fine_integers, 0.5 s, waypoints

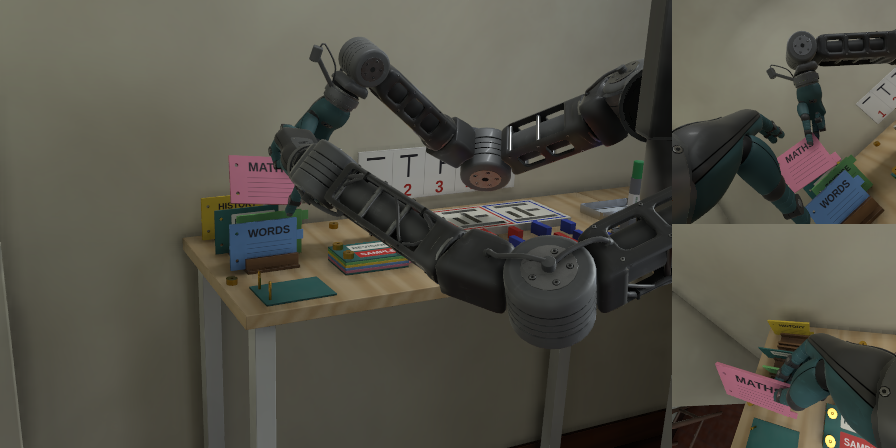R 644 -247 187, 39 60 -69, 37 -79 -48, 0, tips 15 38 124, 24 54 126, 6 53 125, -10 43 55. L 641 -114 202, 33 -67 -67, -11 67 -73, 96, tips 15 12 123, 23 -106 124, 6 -106 125, -10 -40 66. Base. Camera 578 1203 541, -1 -95 -30, -100 1 2
64438,-24688,18677,-24255,-3246,-6736,32,1532,3823,12448,2420,5376,12561,589,5335,12529,-1015,4299,5543,64142,-11380,20188,-3419,26260,-11213,9600,1504,1226,12299,2329,-10555,12428,593,-10614,12531,-1000,-4008,6629,0,0,0

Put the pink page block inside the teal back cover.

62977,-18494,18894,-22035,-2005,-6175,0,1683,5063,12017,2247,4701,12312,581,4676,12243,-1014,4375,5522,64139,-11388,20197,-3414,26254,-11216,9600,1502,1195,12310,2262,-10563,12425,545,-10616,12531,-994,-3995,6650,-7,16,0
